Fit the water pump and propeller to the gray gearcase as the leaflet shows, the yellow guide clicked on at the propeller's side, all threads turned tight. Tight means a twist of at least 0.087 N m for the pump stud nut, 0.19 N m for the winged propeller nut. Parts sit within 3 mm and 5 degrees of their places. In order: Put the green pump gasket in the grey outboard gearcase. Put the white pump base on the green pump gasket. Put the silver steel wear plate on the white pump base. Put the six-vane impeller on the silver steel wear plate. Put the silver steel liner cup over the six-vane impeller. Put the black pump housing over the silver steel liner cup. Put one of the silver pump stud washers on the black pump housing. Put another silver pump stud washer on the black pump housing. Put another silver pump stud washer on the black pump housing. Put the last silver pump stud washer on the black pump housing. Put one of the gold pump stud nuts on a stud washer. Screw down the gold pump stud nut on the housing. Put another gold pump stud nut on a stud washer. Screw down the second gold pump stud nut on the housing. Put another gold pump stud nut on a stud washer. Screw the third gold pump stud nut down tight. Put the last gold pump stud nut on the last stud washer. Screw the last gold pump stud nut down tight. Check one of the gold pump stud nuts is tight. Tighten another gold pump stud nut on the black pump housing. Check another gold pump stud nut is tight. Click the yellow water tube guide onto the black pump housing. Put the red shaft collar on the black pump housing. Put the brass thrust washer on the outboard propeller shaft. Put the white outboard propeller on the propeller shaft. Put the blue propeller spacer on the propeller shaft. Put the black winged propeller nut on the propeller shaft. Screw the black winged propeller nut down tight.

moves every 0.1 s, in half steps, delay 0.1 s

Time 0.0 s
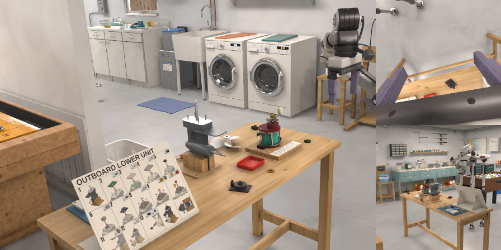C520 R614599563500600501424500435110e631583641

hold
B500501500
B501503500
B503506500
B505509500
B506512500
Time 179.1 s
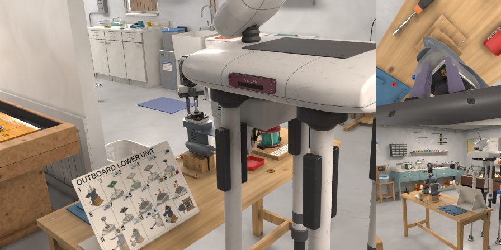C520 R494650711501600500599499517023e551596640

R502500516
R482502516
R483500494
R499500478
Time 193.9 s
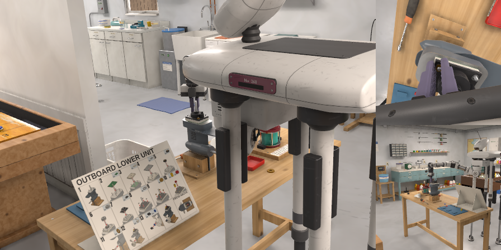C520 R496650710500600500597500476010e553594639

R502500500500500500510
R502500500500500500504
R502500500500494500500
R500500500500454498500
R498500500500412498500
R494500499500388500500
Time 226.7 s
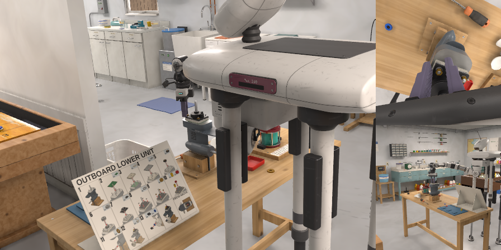C520 R484649701500600500518500598022e552597640

R520498488
R519500509
R507500521
R489498509
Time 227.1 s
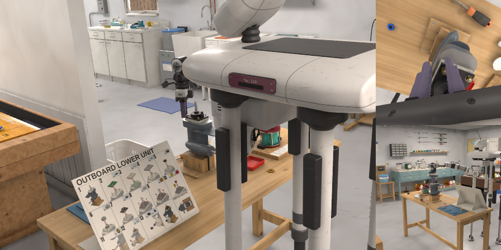C520 R485649699500600500518500598022e554597639

R479500489
R498500482
R520500488
R519500509
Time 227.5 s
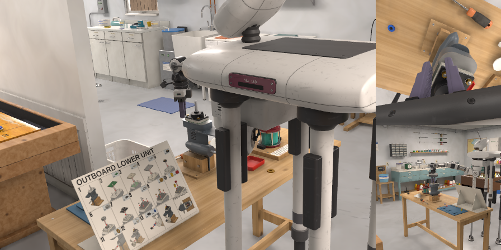C520 R483649699500600500518500598022e552597640

R505500521
R487498508
R480500487
R498500482
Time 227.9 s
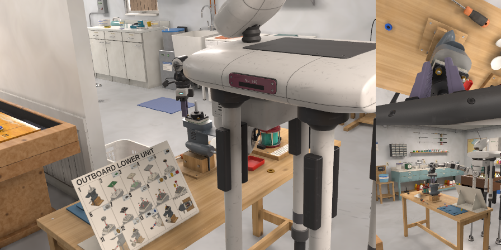C520 R484649701500600500518500598022e552597640

R519500490
R519500509
R507500521
R487500508
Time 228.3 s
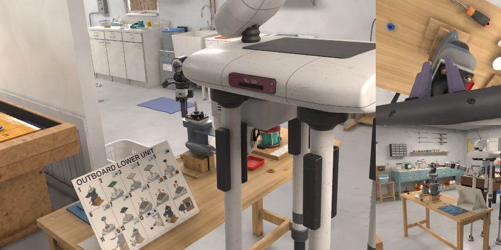C520 R485649700500600500518500598022e554597639

R479502489
R498500482
R520498488500500500492
R520500503
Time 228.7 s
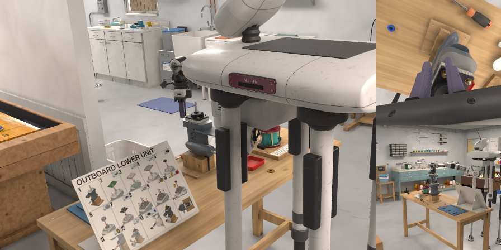C520 R483649699500600500518500598022e552597640

R509502511
R497500508
hold
R500500502
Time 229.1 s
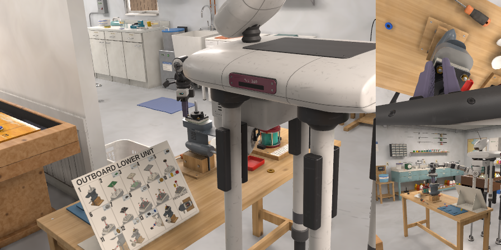C520 R485649700500600500518500598014e553597640

hold
hold
hold
R504500499500454500500
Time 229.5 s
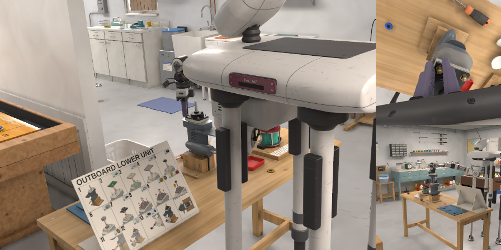C520 R485649701500600500518500598014e553597640

R506500497500414500486
R506500497500430500500
R502500498500472500500
hold
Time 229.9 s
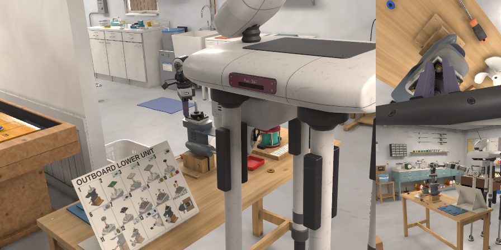C520 R486649700500600500478500598014e554598640

hold
hold
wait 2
R498500502500530500500
R497500504500556500500
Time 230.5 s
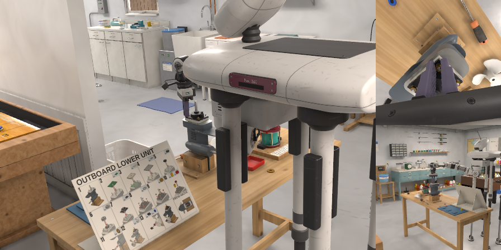C520 R487649700500600499476501597010e554598640

R497500504500548500500
hold
hold
hold
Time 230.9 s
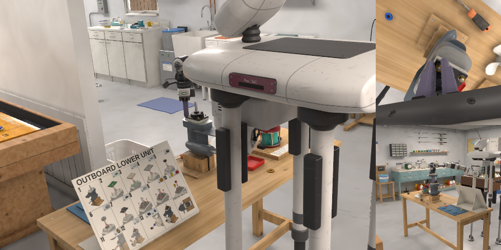C520 R486649700500600499503501600010e554598640

R500500502502532500500
R499500504502558500500
R499500504500546500500
R498500502500518500500
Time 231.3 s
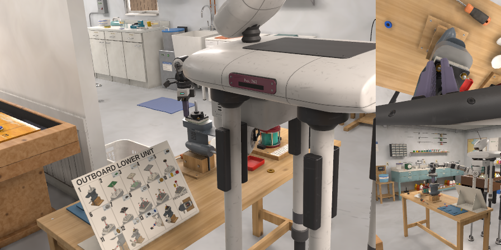C520 R487649701500600500523500597010e553597639

hold
hold
R500500502502530500500
R500500502500556500500
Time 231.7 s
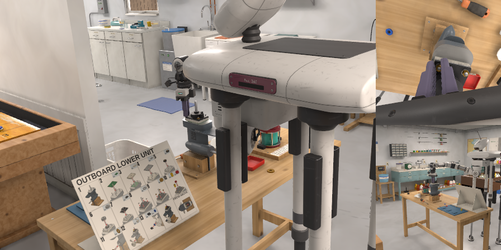C520 R487649701501600499531500595010e553596639

R500500502500546500500
hold
hold
hold
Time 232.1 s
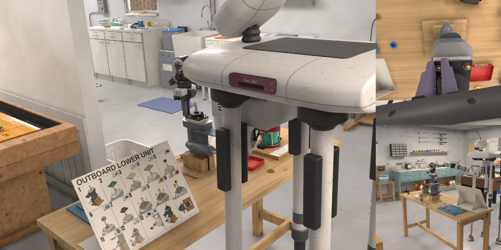C520 R487649701501600500556500583010e553595639

R498500500500500500510
R498500500500500500504
R498500500500476502500
R498500498500430502500
R499500496502396500500
R499500496502382500500
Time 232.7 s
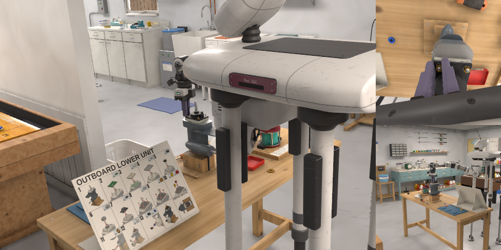C520 R486649701500600500538500593014e553596639

R501500496500406500486
R500502498498452500500
hold
hold
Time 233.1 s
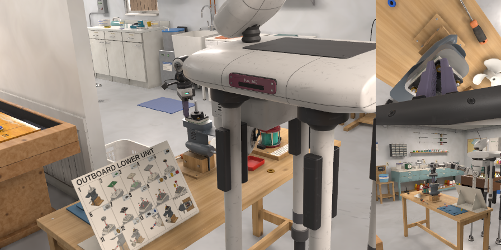C520 R486649700500600500476500597009e554599640

hold
hold
R501502504500532500500
R501502504500558500500
R501502504500548500500
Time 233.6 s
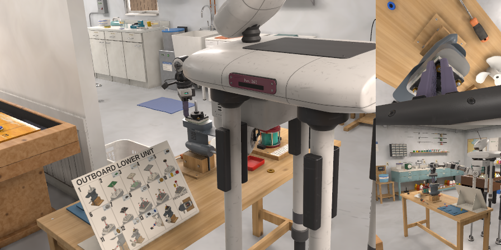C520 R486649700500600499489501599009e554598640

hold
hold
hold
R502502502500532498500
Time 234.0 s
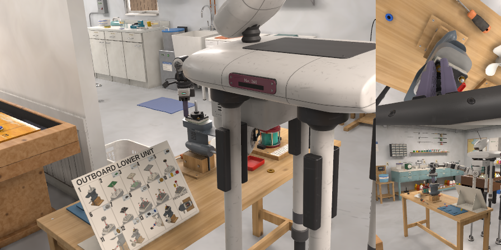C520 R486649700500600499503501600009e554598640

R501502504500558498500
R502502502500548500500
R502502500502520500500
hold
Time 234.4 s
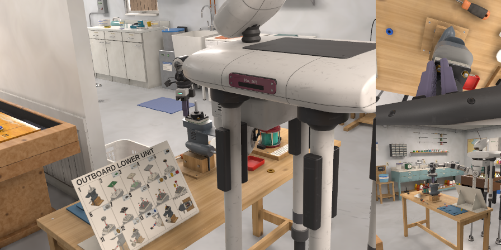C520 R486649701500600500531500595009e553597639

hold
R502502500498530500500
R502502502498556500500
R502502500500546500500
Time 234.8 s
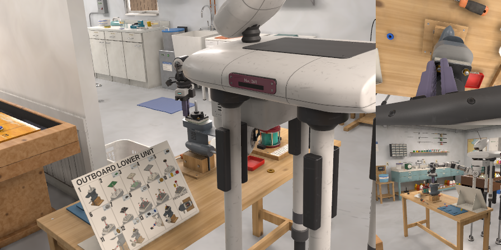C520 R486649701500600500544500590009e553596639

hold
hold
R500502498498500498500
hold
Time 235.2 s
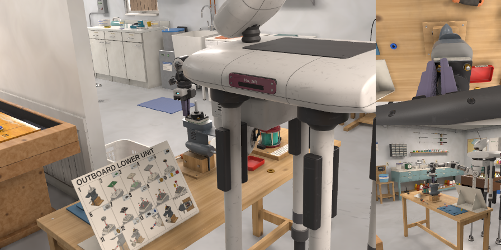C520 R486649701500600501556500583009e554596639

hold
R500502498500500500510
R500502498500500500505
hold
hold
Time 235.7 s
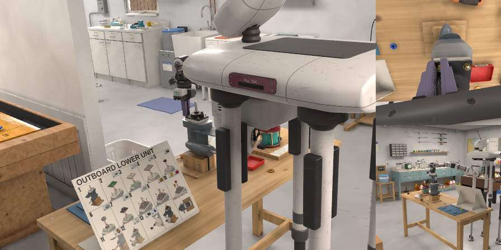C520 R486649701500600500557500582010e553596639

R500500500
hold
R500498500500492500500
R498500498500452500500
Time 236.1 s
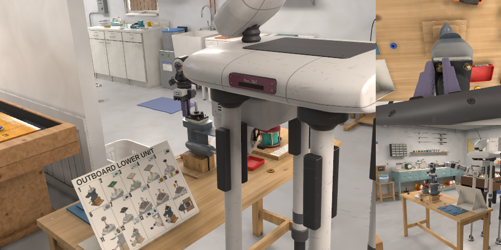C520 R487649701500600500556500583014e553596639

R498500498500418500500
R498500498500434500500
R500498500500472500500
hold
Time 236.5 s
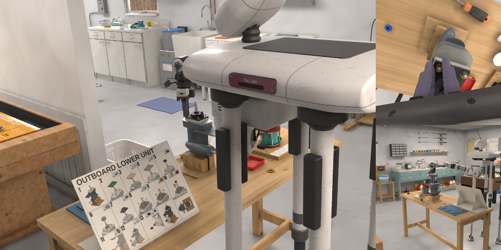C520 R486649701500600500520500598014e554597639

hold
R498502500500500500508
hold
R500500500
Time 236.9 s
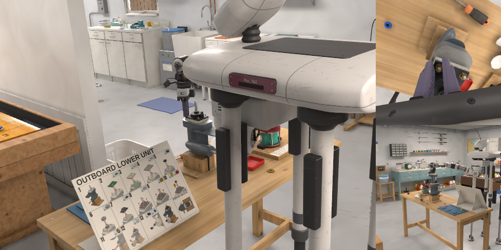C520 R486649701500600500517500598014e554597639

hold
hold
hold
R498500498
R485500494
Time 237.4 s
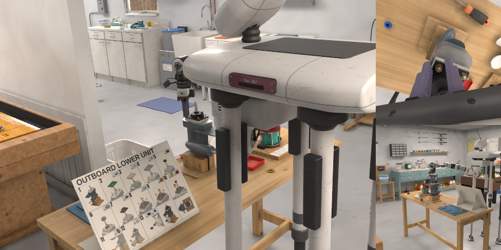C520 R486649701500600500517500598022e554597639

R473500488
R491500489
R517500494
R519500511
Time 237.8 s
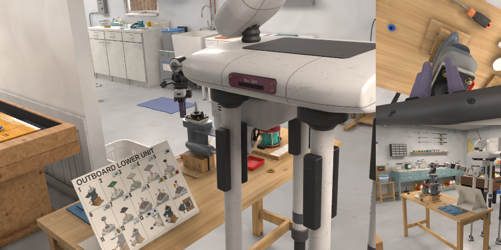C520 R483649699500600500517500599022e552597640

R505500521
R485500508
R480500487
R499500480
